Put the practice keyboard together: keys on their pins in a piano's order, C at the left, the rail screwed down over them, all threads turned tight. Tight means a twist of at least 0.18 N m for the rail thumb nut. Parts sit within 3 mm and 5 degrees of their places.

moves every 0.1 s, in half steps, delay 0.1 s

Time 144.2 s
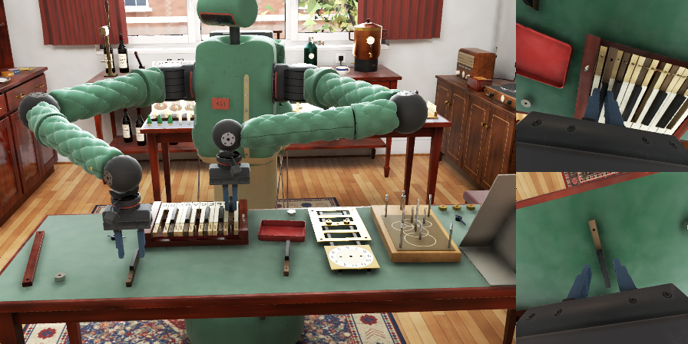C520 R420666545500600500400500494040e337595640 L479659599500600500400500496011e603593618

L499512503
L501512502
L501514502
L501512502
L501512502
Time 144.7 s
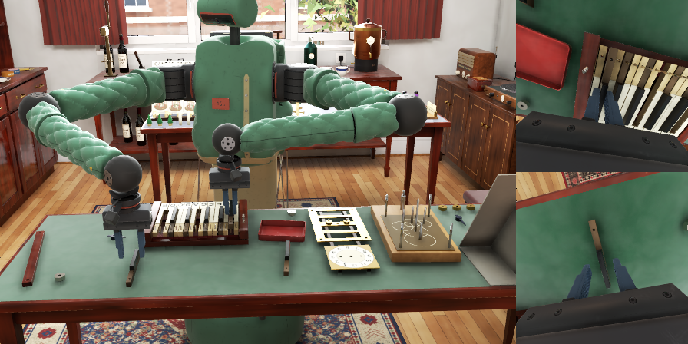C520 R420666545500600500400500494040e337595640 L479662599501600500400501496011e602595618

L501512502e496502497
L501512502
L501512502
hold
hold
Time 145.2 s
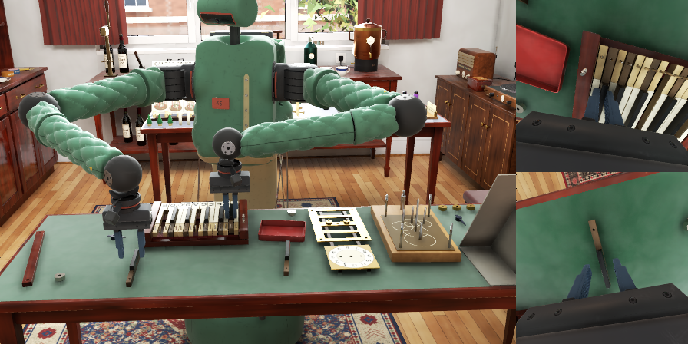C520 R420666545500600500400500494040e337595640 L479665599500600500400501496011e602595618

hold
R502508504500500500482
R504518503
R503528501
R501532502
R501526502
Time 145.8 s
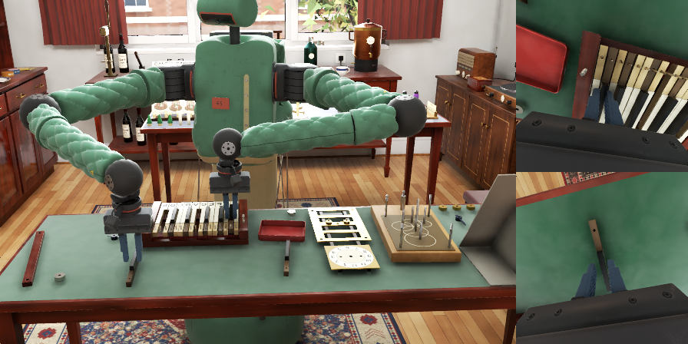C520 R420670545500600500400500494022e337597640 L479665599500600500400500496011e602596618

R501516502
hold
hold
R501500502500500500478 L499502503500500500510
L499502503500500500506
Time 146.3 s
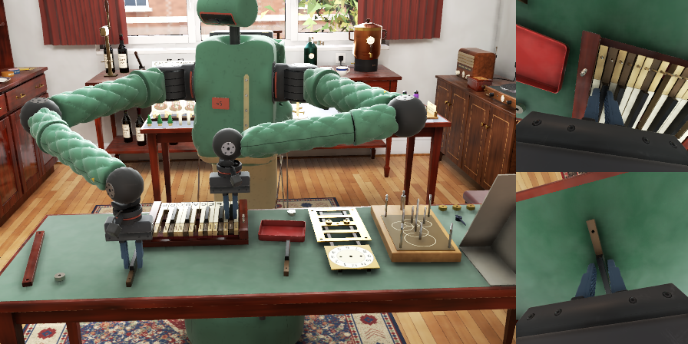C520 R420673545500600500400500494022e338599640 L479665599500600500400500496011e602596618

hold
L501500502
hold
hold
R499484503 L501484502
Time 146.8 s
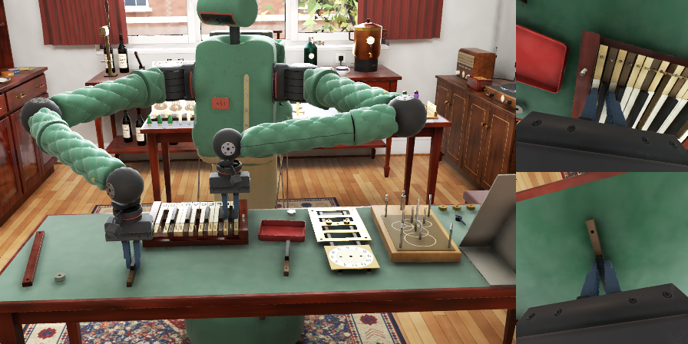C520 R420673545500600500400500494011e338599639 L479665599500600500400500496017e602596618

R499464503 L501468502500500500523
R501442502e508472494 L504460500
R502430504 L510462493
R503432514 L522468477
R506446529 L537478463498502501500
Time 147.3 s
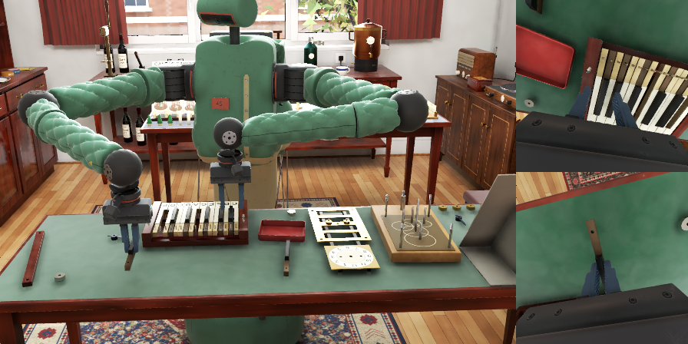C520 R420661545500600500400500494011e337593640 L480656597500600500400500496040e603592618

R510458549 L554488443498504501500
R514464570500502500500e480482517 L568496428500506500500e533500519
R518472595e472486524 L582504414500506500500e533502521
R522480615e467490528 L587508407500506500500e533506521
R524490623e467496528 L585514408500508500500e525510518
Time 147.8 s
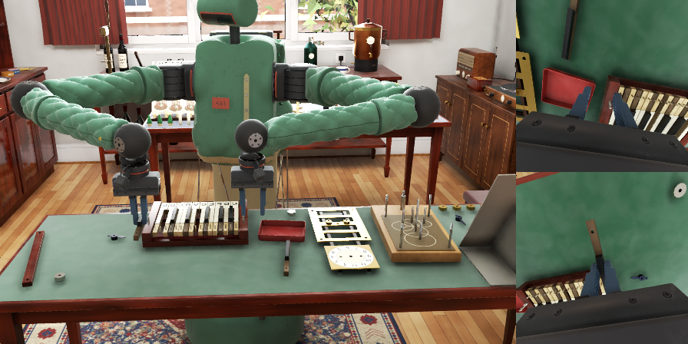C520 R424650563500600499400500495011e330587646 L497655578500600500400500500040e613591624

R523492621502502499500e471498526 L579518414498508501500e518512513
R520500611e479504520 L568524426498506501500
R517508593e483504516 L553530445499506498500
R512518570 L535536464499504498500
R509526552500502500500 L520538478
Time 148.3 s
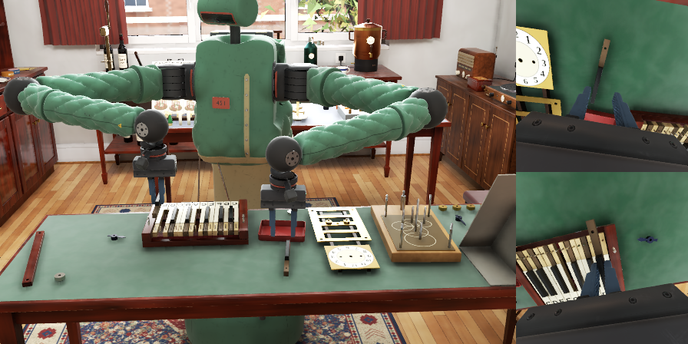C520 R430650591500600500400500495011e321586654 L515661558500600501400500507040e620593629

R505536531 L508530489
R502540512500500500500 L501520497
R500532504
R501518502 L499502503
R499508503
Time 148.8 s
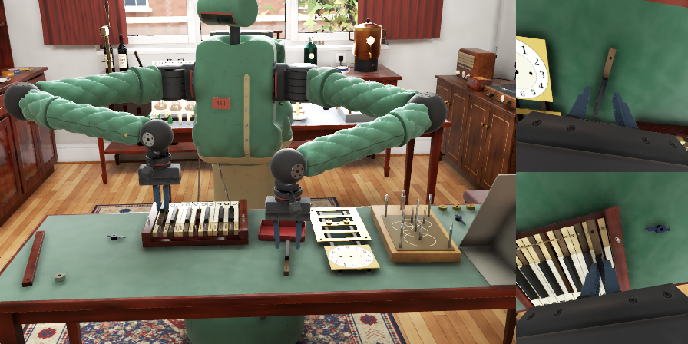C520 R431658597500600500400500496011e319590655 L517666556500600500400500507040e620596629

R499502503
hold
hold
hold
hold
hold
hold
L499500503
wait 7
R498502501
hold
hold
R499500503
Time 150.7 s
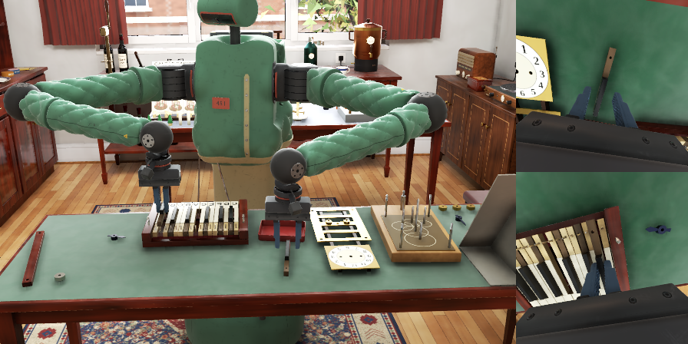C520 R430659597500600500400500496011e319591656 L517666556500600500400500507040e620596629

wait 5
R501502502
R501504502
R499508503
R499510503501500497500
R499512503
R499514503500500500500
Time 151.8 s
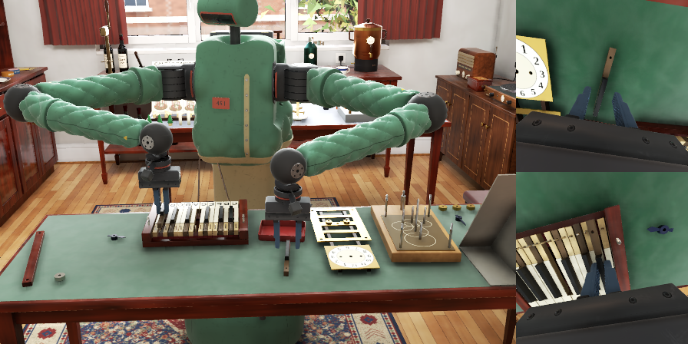C520 R430660597501600500400501496011e319592656 L517666556500600500400500507040e620596629

R499514503
R501512502
R501512502
R499512503
R499512503
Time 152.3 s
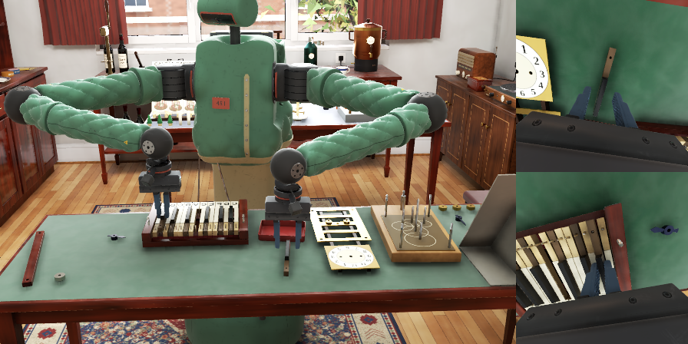C520 R430664597501600500400501496011e319593655 L517666556500600500400500507040e620596629

R499510503e506500495
hold
hold
hold
L498508501500502500482
L498518501
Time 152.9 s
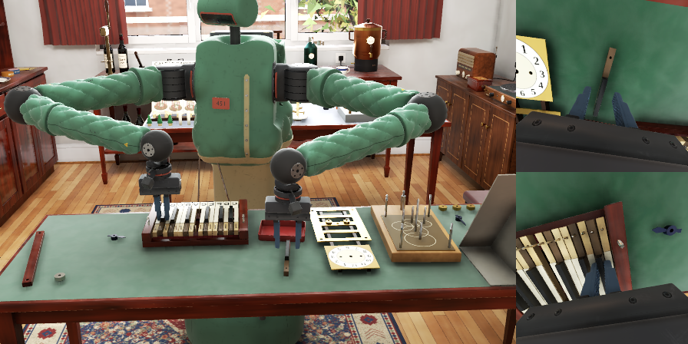C520 R430665597501600500400501496011e319593655 L517666556500600500400500507040e620596629

L499528503500500500500
L499530503
L499526503
L499518503
hold
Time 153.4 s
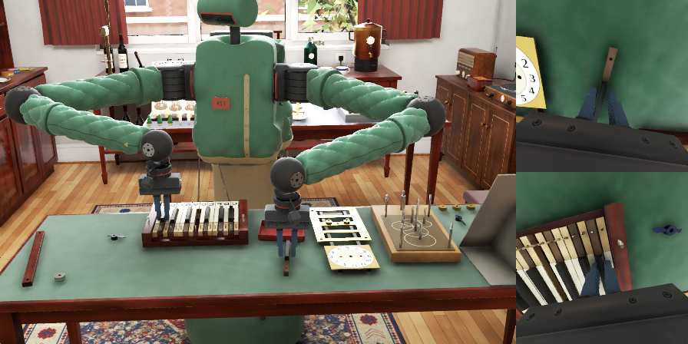C520 R430665597501600500400501496011e319593655 L517673556500600500400500507022e619599629

hold
R500502500500500500510 L500500500500500500478
R500502500500500500506
L499500503
R499500503
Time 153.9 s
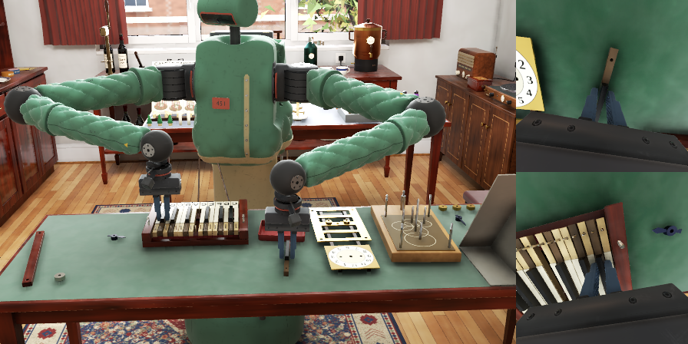C520 R430665597501600500400501496021e320593655 L517674556500600500400500507011e619600629

hold
hold
hold
R499486503 L501484502
R498474501500500500533 L501462502
R494468501 L499436503e492472493
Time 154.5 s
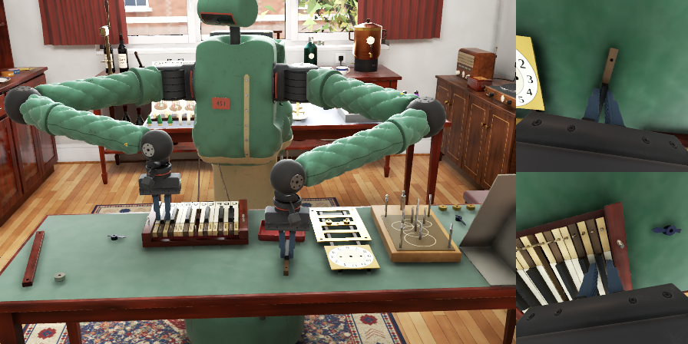C520 R430664597501600500400501496017e319593655 L517672556500600500400500507011e619599629

R487472500500504500500 L496422505
R469476496500518500500 L485424510500498500500
R450482490500538500500 L473440518
R426488484500566500500 L453458531500498500500
R412494483500586500500e464496544 L435474543500496500500e464488474
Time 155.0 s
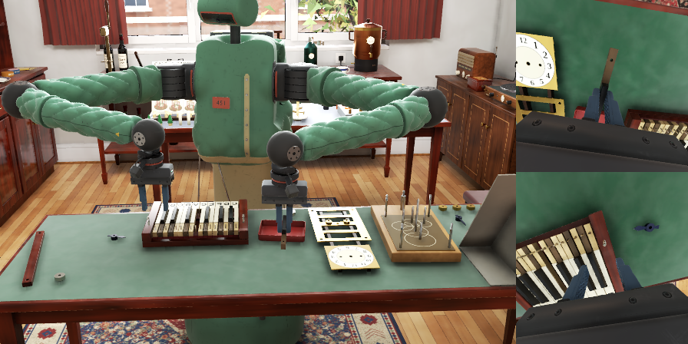C520 R424657595501600500401501511050e315590660 L514654558500600500400500507011e619592629

R399498480500598500500e461494550 L415488558499494498500e454488468
R393498477500602500500 L400492568500494500500
R389502477501604502500 L390496574500494500500
R390504479501602502500e470502545 L388500575
R391504478500602500500 L388502575500496500500
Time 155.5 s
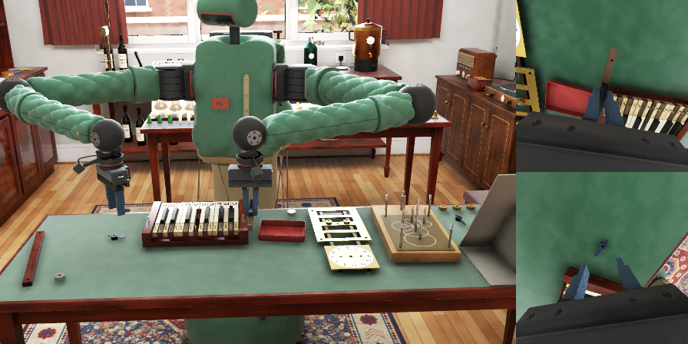C520 R397656589501600500447500584050e304590675 L491650573500600500400500502011e608589621

R390502476500604500500 L389504576501494502500e414498457
R393502477501604502500e481504533 L401506570501494502500
R393504477501602502500e486500525 L416508560500494500500
R400508478499600503500e489500522 L434514546
R407518481499602503500e492508515 L450524538501498502500
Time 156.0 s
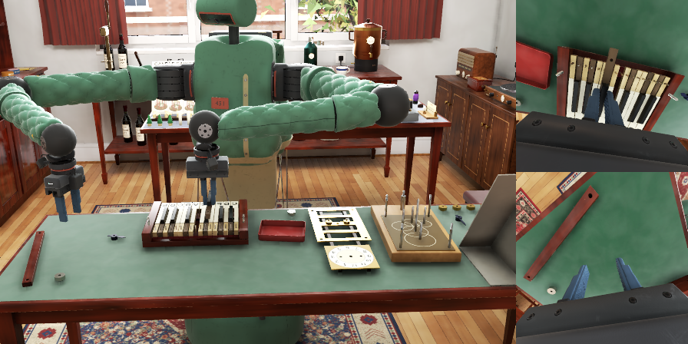C520 R367656583501600500539499592050e296590688 L463651592500600500400500497011e587587611

R424524483500598500500 L471528522501498502500
R442532488500588500500 L486530512
R460544492499566503500 L497526506
R478544496499538503500 L501514502
R491534500500518500500
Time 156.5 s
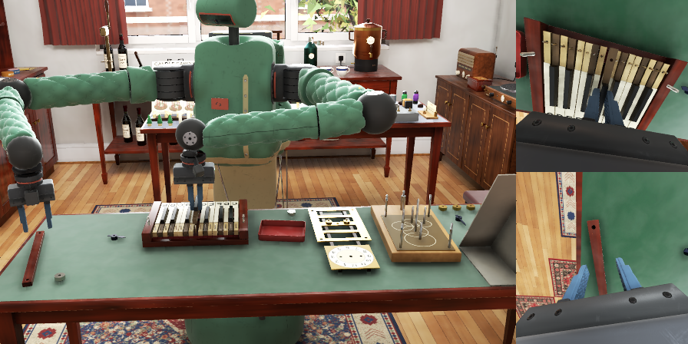C520 R347665579500600500594500533050e294594693 L454658597500600500400500495011e580591608

R498522501 L502502504
R501510502
hold
hold
hold
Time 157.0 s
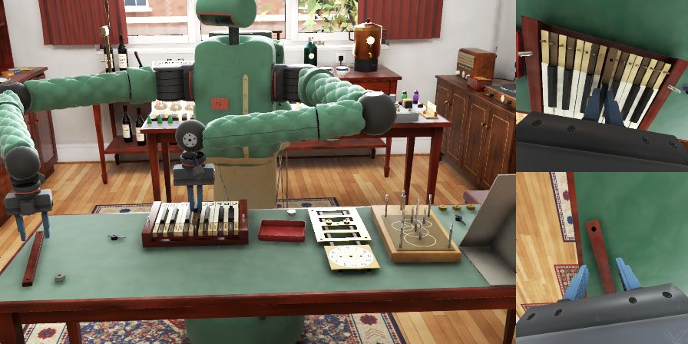C520 R345670579500600500597500526050e294596693 L454659598500600500400500495011e580592608

hold
hold
R504498500 L504502500
hold
hold
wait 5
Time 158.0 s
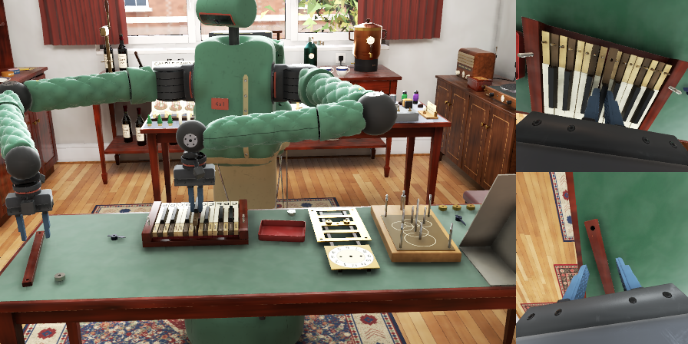C520 R346670579500600500597500526050e294596693 L455659597500600500400500495011e580592608

L502504504
L502506504
L502510504
L502512504
L503512501
L503512501
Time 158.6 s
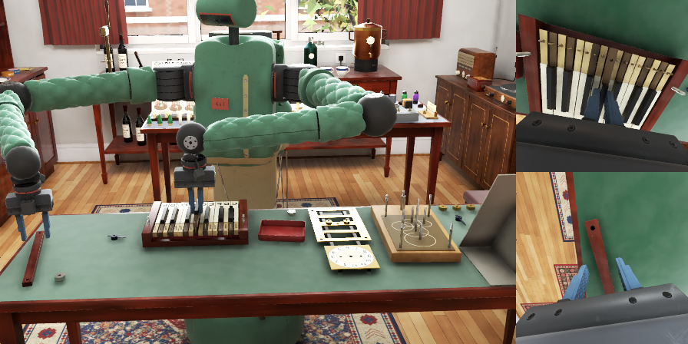C520 R346670579500600500597500526050e294596693 L455661598500600500400500495011e580593608

L501512502
L501512502
L501512502
L504512503
L504510503
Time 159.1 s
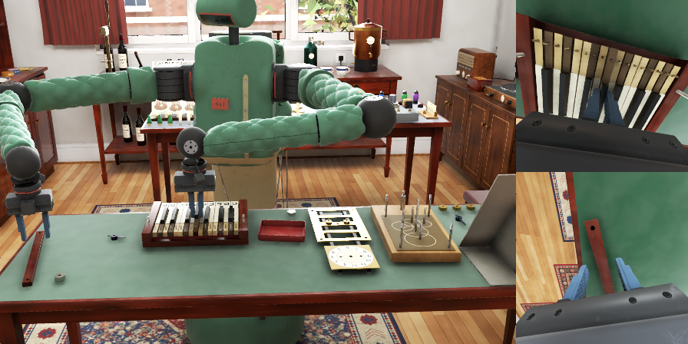C520 R346670578500600500597500526050e294596693 L455664598500600500400500495011e580594608

L501506502
hold
hold
R502510504498500501482e505498488
R501522506
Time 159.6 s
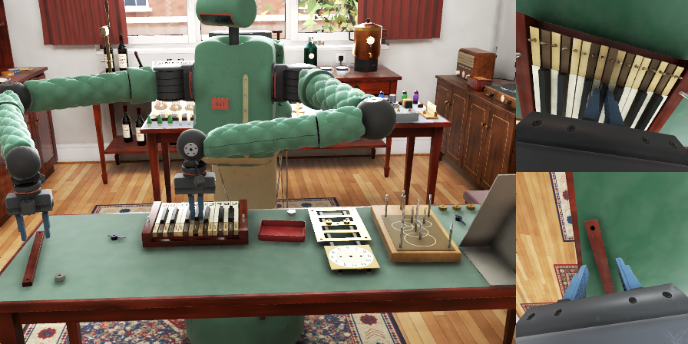C520 R346670578500600500597500526050e294596693 L455665598500600500400500495011e580595608

R501524506500498500500
R502518504
R503510501
hold
hold
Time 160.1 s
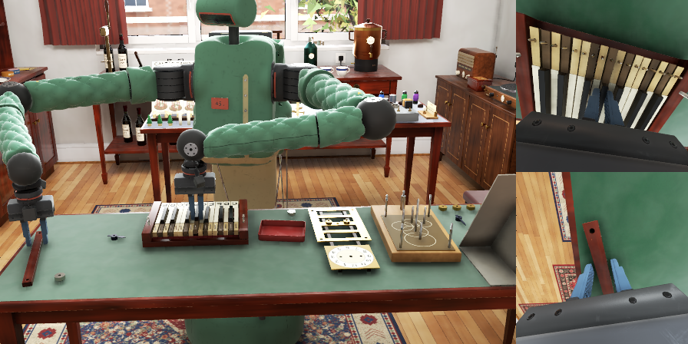C520 R346675579500600500596500527032e294596693 L455665598500600500400500495011e580595608

R501500502500500500468 L504500503500500500510
R501500502 L504502503500500500506
L501502502
hold
hold
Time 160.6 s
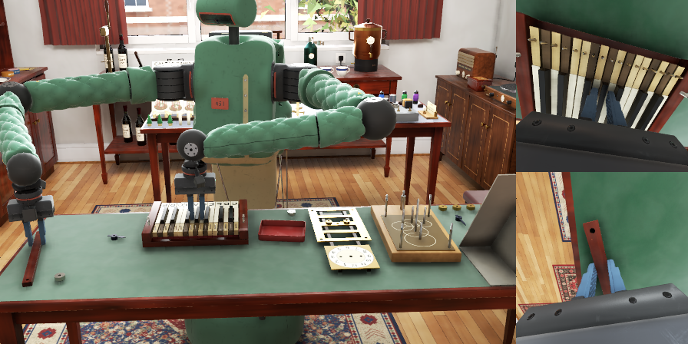C520 R346675579500600500596500527021e294596693 L455665598500600500400500495017e580595608

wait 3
R501482502 L503488501
R503462501 L504474503498500501519
R504444503 L513470507
R507438505 L527474513
R522440504500492500500e508480485 L547478521500496500500
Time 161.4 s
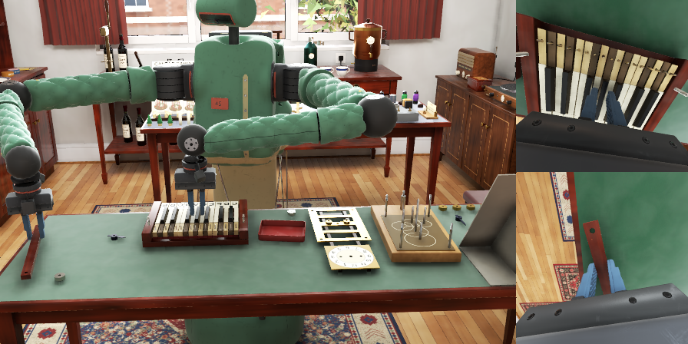C520 R346668579500600500596500527021e294595694 L455661598500600499400500495027e581593609

R540450504500484500500 L567484528500492500500
R562462506500470500500 L590492539500490500500
R583472511500458500500 L608496547502488499500
R608480513498450501500e526490450 L621498554502488499500
R625486514500448500500e535488437 L624502555500488500500e610500569
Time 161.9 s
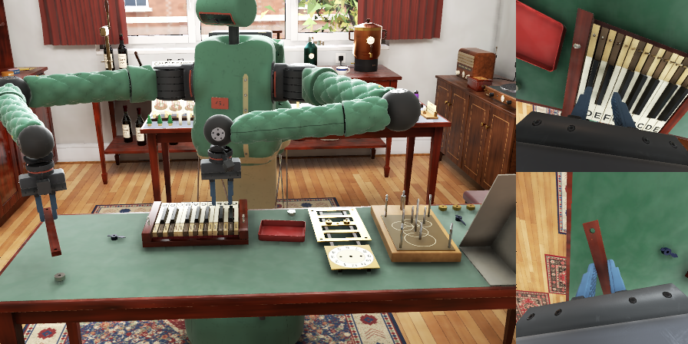C520 R359656580500600500588500547021e296591690 L476657606500600499401500488036e601591617

R634488515500446500500e541496427 L629504557500486500500e618498583
R636490515500448500500e546498424 L625502554500488500500e612502588
R637496516500448500500e553496420 L615510551502488499500e602508587
R637494516500448500500e558494418 L603518546502488499500e586514586
R637492516500448500500e563494417 L585528537502488499500e569514572
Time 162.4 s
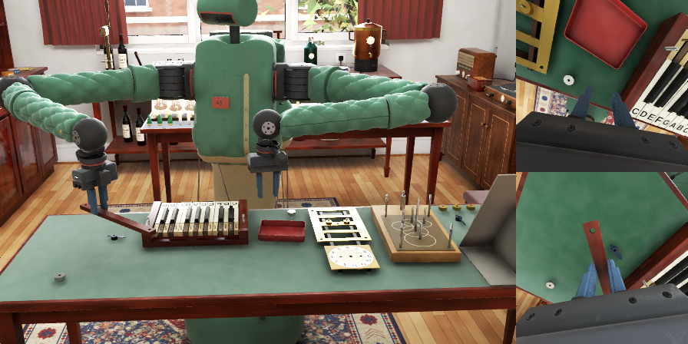C520 R393653584500600500556500583021e305588674 L508658620499600499403499477036e632592640

R634492515500448500500e567498417 L565540529500490500500
R622496513500448500500e567496425 L539546518500492500500
R606500512499450498500e564502433 L519546510
R582504509501458497500e552502448 L507532505
R561508509501470497500 L499516503
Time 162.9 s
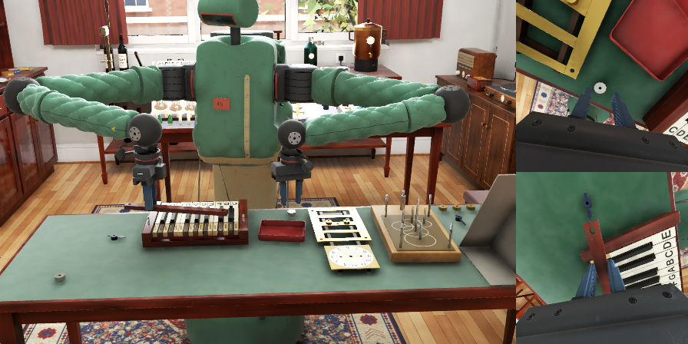C520 R427651587499600500511500599021e321587654 L523668626499600500405499469036e645597654

R540516508500482500500 L497510504
R523514506
R509516504
R501512502
hold
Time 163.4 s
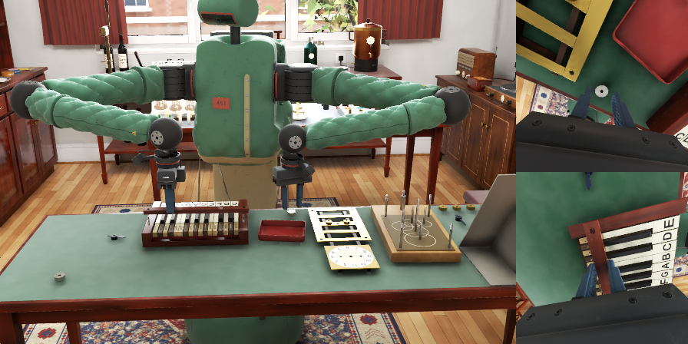C520 R438654588499600500495500600021e328588648 L524670626499600500405499469036e645598654

hold
hold
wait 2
R495502503 L495500503
R493502504
hold
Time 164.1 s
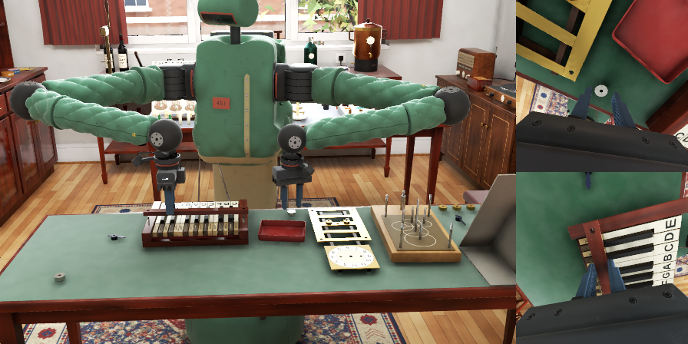C520 R438655588499600500496500600021e328589648 L523670627499600500405499469036e645598654

hold
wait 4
R498502501
R498504501
R499508503
R499510503499498498500
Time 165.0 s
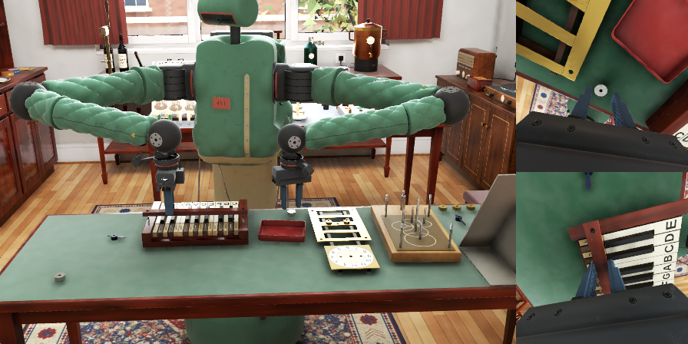C520 R437656588499600500496500600021e327589648 L523670627499600500405499469036e645598654

R499512503
R496512502
R496512502
R498512501
R499512503
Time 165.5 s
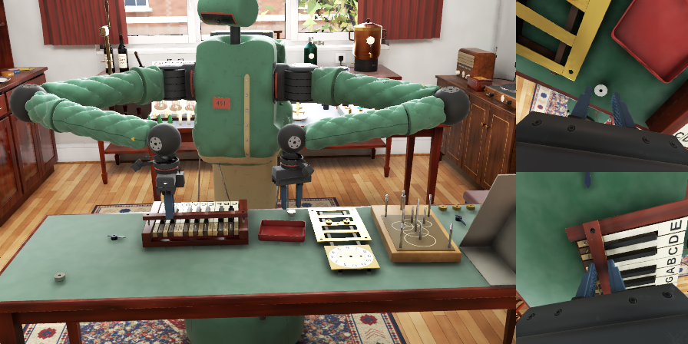C520 R437659588500600500495500600021e327591648 L523670627499600500405499469036e645598654

R499512503
R499512503
R499512503
R499512503
hold
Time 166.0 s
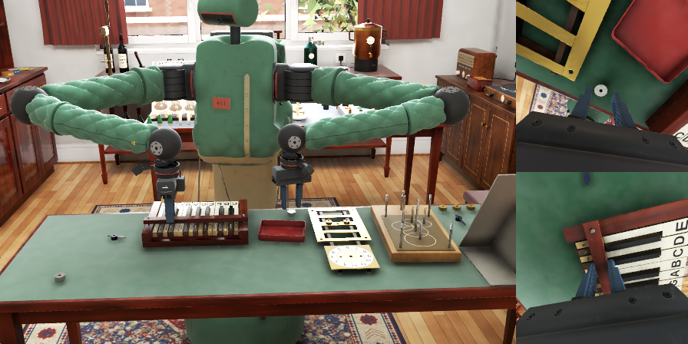C520 R437662588500600500495500600021e327592648 L523670627499600500405499469036e645598654

hold
hold
L499508503
L502516504
L501524502
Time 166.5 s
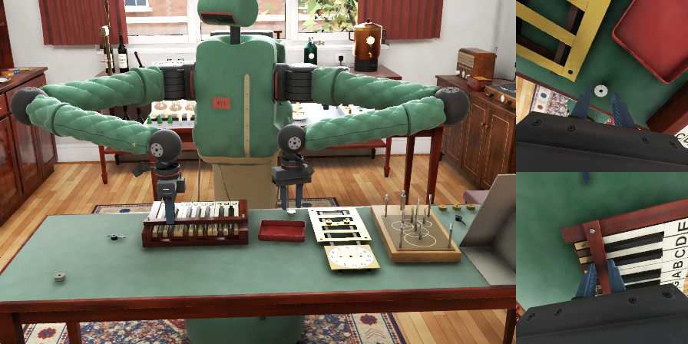C520 R437662588500600500495500600021e327593648 L523671627499600500405499469036e645598654

L501526502
L499522503
L499514503
hold
hold
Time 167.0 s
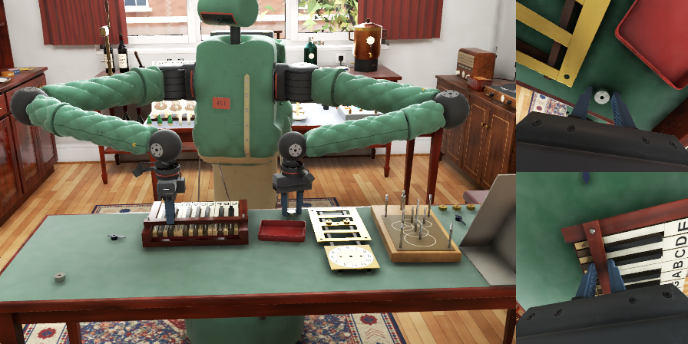C520 R437662588500600500495500600021e327593648 L524676627499600500405499469036e645601654

R496500502500500500510 L496502502499500498464
R498502501500500500506
R498502501 L499502503500500500500
hold
hold
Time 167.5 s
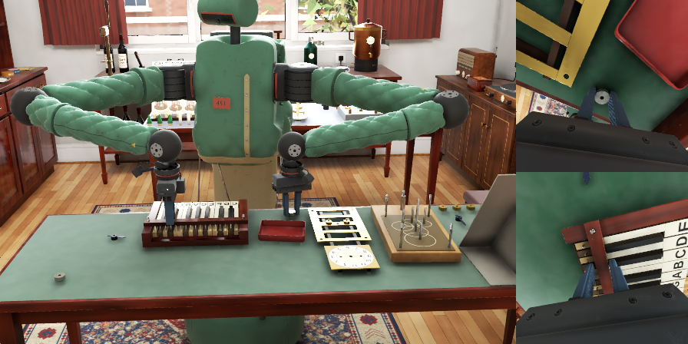C520 R437663588500600500495500600027e327593648 L524676627500600500405500469024e645601654

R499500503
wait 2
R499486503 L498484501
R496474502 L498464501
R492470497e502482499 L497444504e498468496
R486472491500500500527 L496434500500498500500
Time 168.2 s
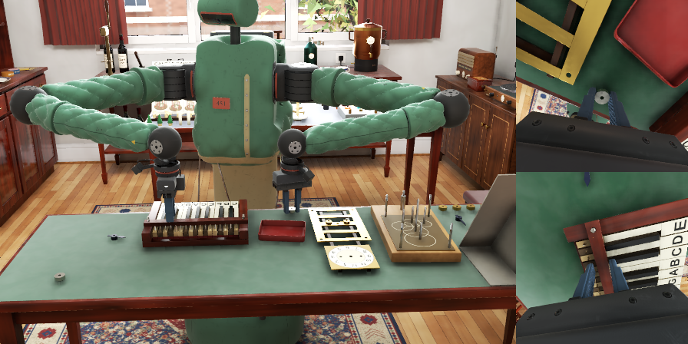C520 R437660588500600500495500600027e327592648 L524672627500600500405500469024e645599654

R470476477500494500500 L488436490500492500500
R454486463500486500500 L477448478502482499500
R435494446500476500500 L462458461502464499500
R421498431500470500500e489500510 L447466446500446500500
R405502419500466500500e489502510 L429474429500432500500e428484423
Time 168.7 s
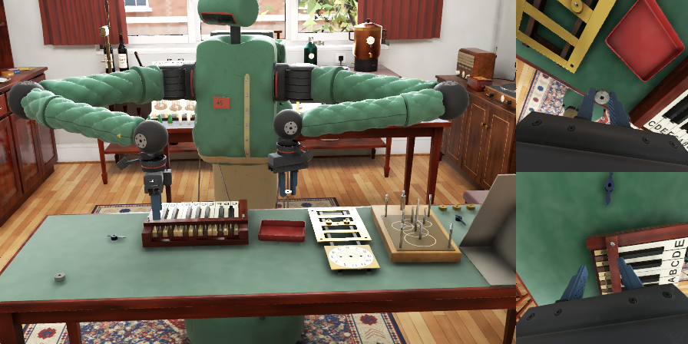C520 R428654580500600500485500599054e324589651 L519657622500600500410500456025e641593649

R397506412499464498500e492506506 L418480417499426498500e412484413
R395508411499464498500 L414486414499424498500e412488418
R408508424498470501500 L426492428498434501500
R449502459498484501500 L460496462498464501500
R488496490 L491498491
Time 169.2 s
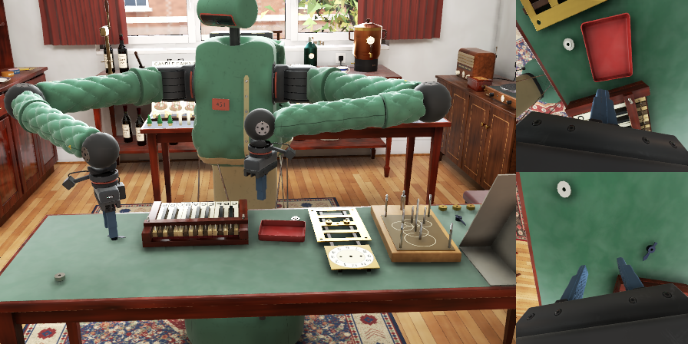C520 R402656557501600501455500590054e321591654 L499652601500600501455501411000e621589631

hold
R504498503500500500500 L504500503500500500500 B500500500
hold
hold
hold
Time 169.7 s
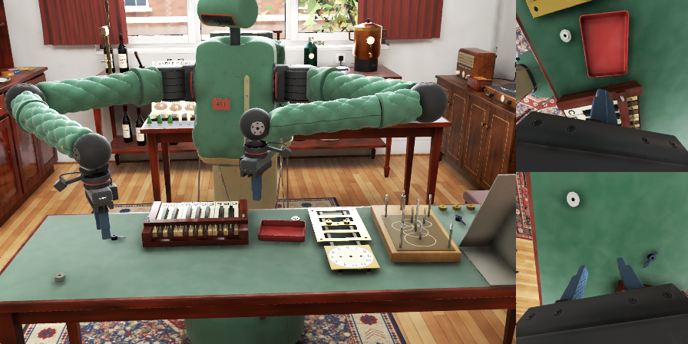C520 R400655555501600501453500589054e321591654 L498652600500600500460501408000e619589629

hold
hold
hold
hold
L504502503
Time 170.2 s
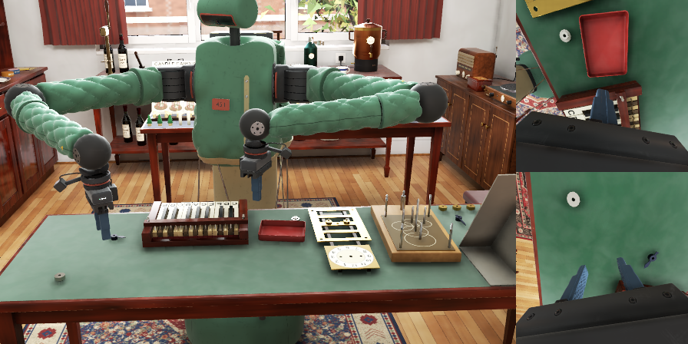C520 R400656555501600501454500589054e321591654 L498652600500600500460501409000e620589629

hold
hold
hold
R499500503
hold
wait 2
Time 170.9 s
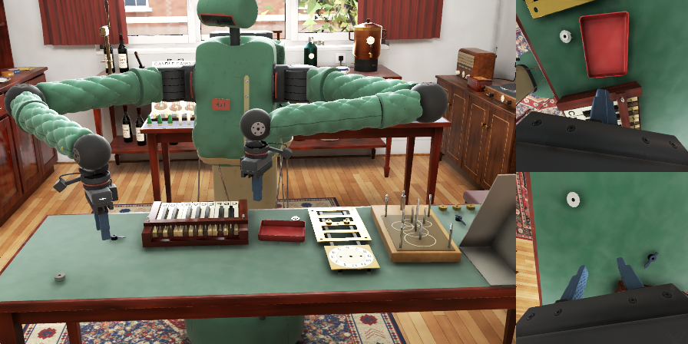C520 R400656555501600501454500589054e321591654 L498652600500600500460501409000e620589630

L510504506500498500500
L521508514500494500540
L541514526498488501540
L557520536498484501540
L575528544500484500537
L581530548500484500500
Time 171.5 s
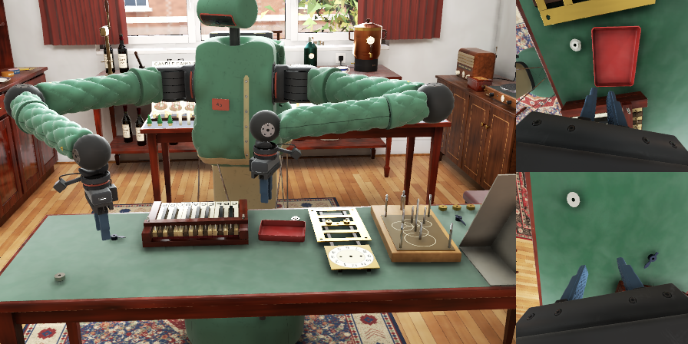C520 R400656555501600501454500589054e321591654 L506655604500600500467500406029e628591636

L574528542500484500500e559510562
L561524536500486500500
L546518528
L532514522
L515508510500498500500
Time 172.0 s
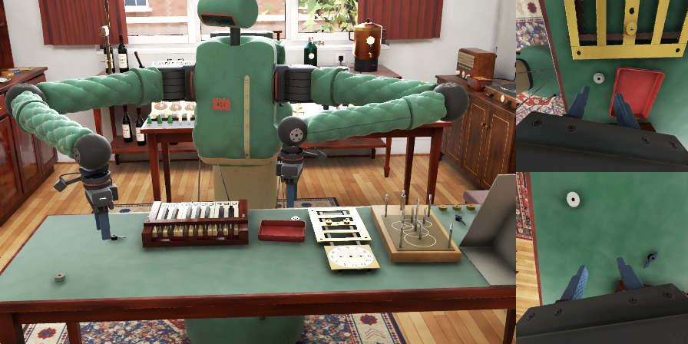C520 R400656555501600501454500589054e321591654 L524661614500600500479500402045e644594652

L505502504
hold
hold
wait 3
L496500502
hold
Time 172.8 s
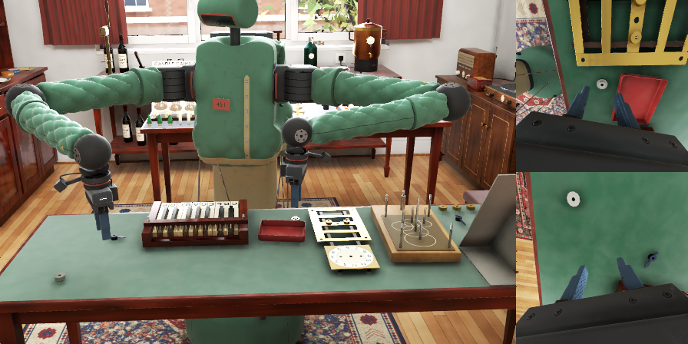C520 R400656555501600501454500589054e321591654 L526662616500600500480500402045e646595655

hold
L498502501
hold
L499502503500500500494
L499504503
L499510503
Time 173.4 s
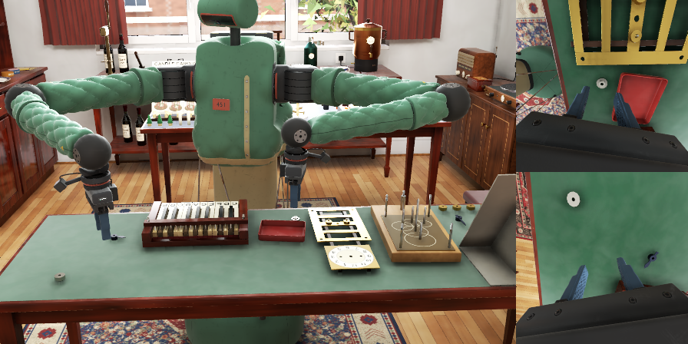C520 R400656555501600501454500589054e321591654 L526662616500600500480500402039e645595654

L498512501
L498512501
L499512503
L501514502
L501512502
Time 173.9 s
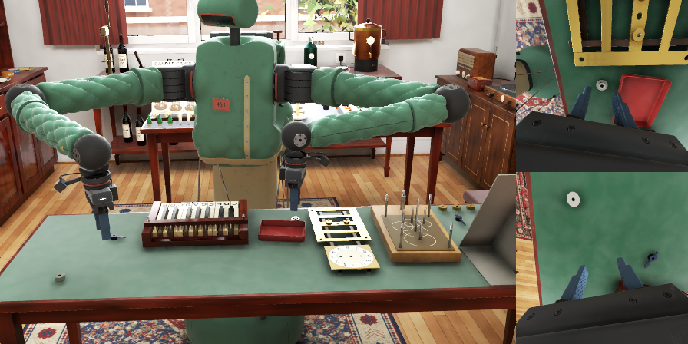C520 R400656555501600501454500589054e321591654 L526665616500600500480500402039e645596654

L499512503
L499512503
L498512501
L498512501
L499512503
